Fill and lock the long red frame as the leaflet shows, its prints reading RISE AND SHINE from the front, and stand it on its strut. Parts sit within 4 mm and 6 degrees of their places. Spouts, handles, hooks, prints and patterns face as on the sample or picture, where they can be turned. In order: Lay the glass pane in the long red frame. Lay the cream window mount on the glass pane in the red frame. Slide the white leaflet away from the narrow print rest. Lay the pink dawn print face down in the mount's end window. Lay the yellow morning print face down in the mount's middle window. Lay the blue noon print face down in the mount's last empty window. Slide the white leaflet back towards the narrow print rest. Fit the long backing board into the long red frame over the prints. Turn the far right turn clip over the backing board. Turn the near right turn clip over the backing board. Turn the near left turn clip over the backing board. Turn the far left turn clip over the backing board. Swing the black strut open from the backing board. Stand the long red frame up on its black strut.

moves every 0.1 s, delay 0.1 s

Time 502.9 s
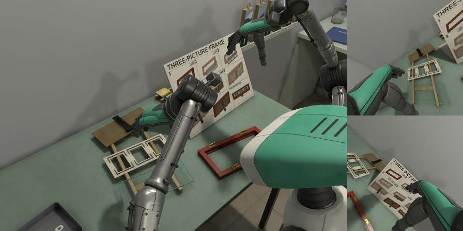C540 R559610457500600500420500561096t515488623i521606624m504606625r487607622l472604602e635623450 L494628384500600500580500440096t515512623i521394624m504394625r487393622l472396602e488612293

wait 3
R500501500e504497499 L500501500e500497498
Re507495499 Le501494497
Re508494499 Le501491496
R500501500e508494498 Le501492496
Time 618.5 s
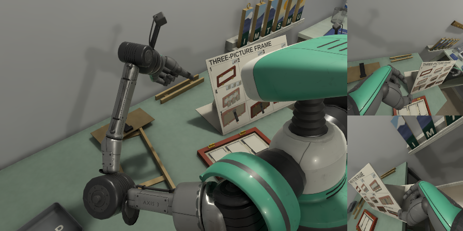C540 R632654513434530431441536572018t515523624i516570625m506543574r490540566l478539560e671644446 L511612433582555515540463416019t515477624i515430626m506457574r490460566l479461560e465641350

R499501499498502500500 L504508504499500500500
R500504499495505499500 L511518511498499501500
R500506499493508499500 L519531518496499502500
R500506499492509499500 L524540523494499502500
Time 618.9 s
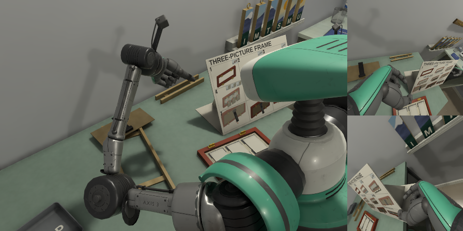C540 R631655512431528433445540573018t515523624i516570625m506543574r490540566l478539560e672647444 L513617436582556515541462417019t515477624i515430626m506457574r490460566l479461560e467643352

R500505499493508498500 L527545526494499502500
R499504499494506499500 L527546527494499502500
R499502499497503500500 L527546527494498502500
R500501500499501500500 L525543525494498502500
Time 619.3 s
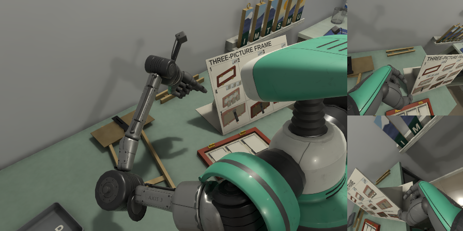C540 R631657512424522439454549574018t515523624i516570625m506543574r490540566l478539560e673650440 L525638447580560510543455422019t515477624i515430626m506457574r490460566l479461560e472649359

L520534519496498502500
L514523513498499501500
L507511506
L501503502
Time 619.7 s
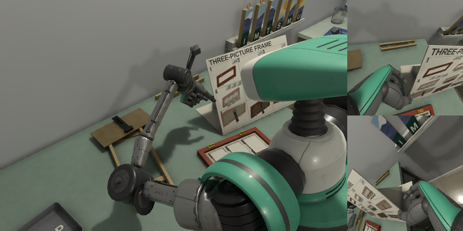C540 R631657512424522439454549574018t515523624i516570625m506543574r490540566l478539560e673649441 L533651455578562507545452425019t515477624i515430626m506457574r490460566l479461560e476652364

L500500500
hold
L500500499499500500500
hold
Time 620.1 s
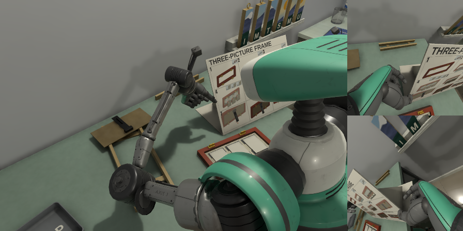C540 R631657512424523439454549574018t515523624i516570625m506543574r490540566l478539560e673649441 L533651455578562507545451425019t515477624i515430626m506457574r490460566l479461560e476652364

R498500498 L502501500
R495501496 L505503501
R493502493 L508506501
R491503491 L511508501
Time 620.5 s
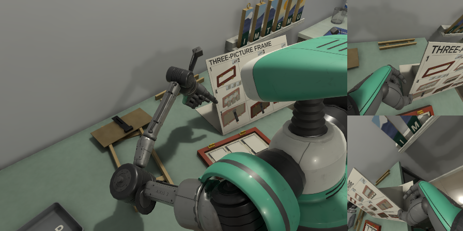C540 R629657511424523439454548575018t515523624i516570625m506543574r490540566l478539560e673651439 L535653455578562507545451425019t515477624i515430626m506457574r490460566l479461560e477653365

R489503490 L512509501500499500500
R488503491 L512509501
R489503491 L511508501
R492503492 L510506501
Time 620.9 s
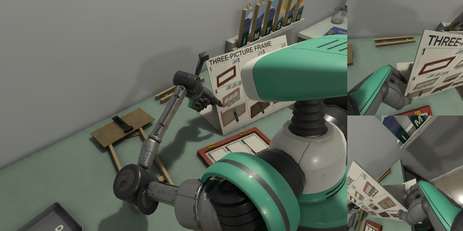C540 R624659507424523439454549575018t515523624i516570625m506543574r490540566l478539560e673655435 L540657456578562508546451426019t515477624i515430626m506457574r490460566l479461560e478655366

R495501495 L507505500500500501500
hold
hold
hold
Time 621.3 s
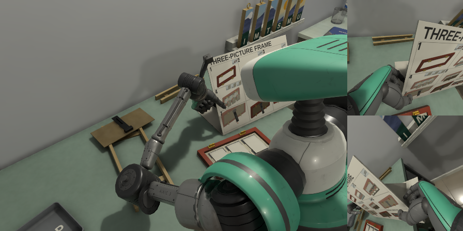C540 R623659505424523439454549574018t515523624i516570625m506543574r490540566l478539560e673657434 L542658456578562508546451426019t515477624i515430626m506457574r490460566l479461560e479655366

Rt500504500i500496500 Lt500495500i500506500
hold
Rt500504500 Li500507499
Rt500503500i500496500 Lt500496500i500507499
Rt500503500 Li500506500
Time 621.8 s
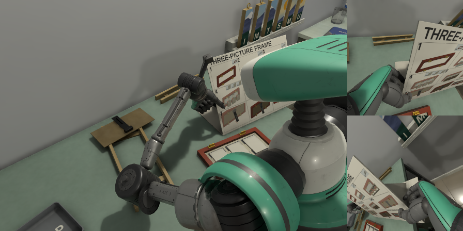C540 R623659506424523439454549574012t515528624i516566625m506543574r490540566l478539560e673657434 L542658456578562508546451426010t515472624i515437625m506457574r490460566l479461560e479655366

Rt500503500i500496500 Lt500496500
Rt500503500i500496500 Lt500496500i501504500
Rt500503500i500496500 Lt500496500i501506500
Rt499503500i500496500 Lt500496500
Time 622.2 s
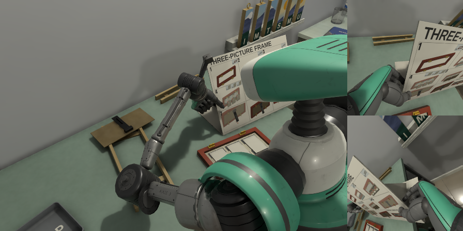C540 R623659506424523439454549574006t516531624i516561625m506543574r490540566l478539560e673657434 L542658456578562508546451426002t515467624i516443626m506456574r490460566l479461560e479655366

Rt499503500i500495500 Lt499496500i500505500
Rt500503500 Lt500496500i500500499
Rt500504500i500495500 Lt500496500
Ri500495500 Lt500496500i500498500
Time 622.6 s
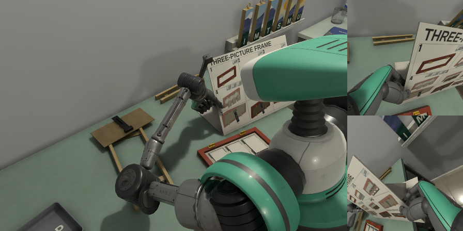C540 R623659506424523439454549574000t515535624i516556626m506543574r490540566l478539560e673657434 L542658456578562508546451426000t515463624i516446625m506456574r490460566l479461560e479655366

Rt500504500i501495500 Lt500495500
Rt500504500 Lt500497499i500503499r500500499
Rt500502500i500499499 Lt500494497i501508497m500500497r500500497l500500498
Rt501503499i501494498m500500499r500500499l501500499 Lt501492496i502510496l500500497
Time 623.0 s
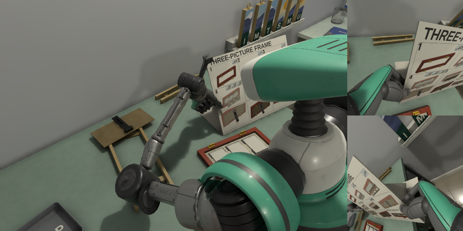C540 R623659506424523439454549574000t515538625i517553626m506543574r490540566l478539560e673657434 L542658456578562508546451426000t515460624i516445625m506456574r490460565l479461559e479655366

R499500499t501507497i502490496m500500497r500500497l501500497 Lm500500497r500500497
Rt501511496 Lm500500497r500500497l501500497
Rm500500497r500500497l501500497 Lm500500497r500500497
R500499500t501511497m500500497r500500497l501501497 Lm500500497r500500497l501499498
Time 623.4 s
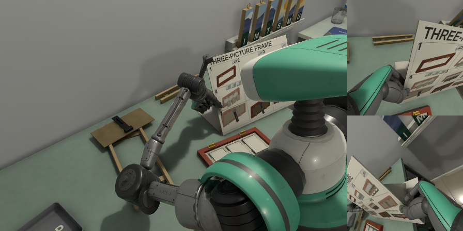C540 R622659505424523439454549574000t515536624i518549625m506544571r490540563l479539557e673657434 L542658456578562508546451426000t515459623i517446625m506456569r490460561l479461555e479655366

Ri500494498m500500497r500500497 Lm500500497r500500497l500500498
Rm500500497r500500497l500500498
Rm500500497r500500497l500500498 Lm500500497r500499497l500500498
Rt501511496m500500497l500500498
R496499500 L497499499m500500497l500499499
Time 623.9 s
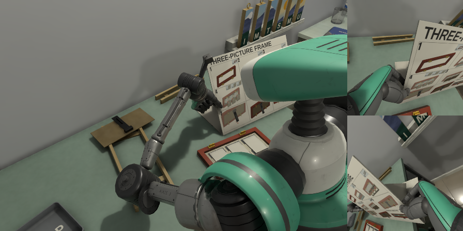C540 R622659506424523439454549574000t515537624i517550625m506544567r490540559l479540553e673657434 L542658456578562508546451426000t515459623i517446625m507456566r491460558l479461553e479655366

R489499502500499500500m500500497r500501498l500501499 L492499498500499500500
R481499504500497500500 L485499497500497500500m500499498r499499499l500499499
R472499506500496500500 L479499496500496500500
R467498507500496500500m500501499r499501499l500501499e496490515 L475499495500496500500
